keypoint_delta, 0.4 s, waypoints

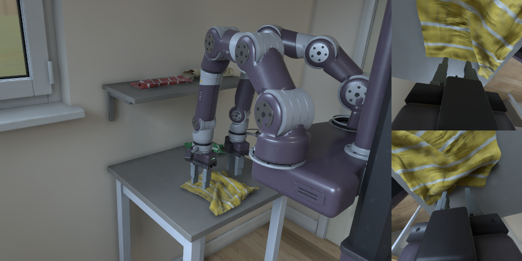R 174 570 1123, 0 100 1, -48 0 88, 41. L 43 573 1018, 0 100 -1, 75 0 -66, 41. Base. Camera 1407, 2 35 94, 100 -5 0

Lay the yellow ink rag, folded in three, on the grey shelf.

R494505501497499501500499502 L496508511498500501499500503 B500500500
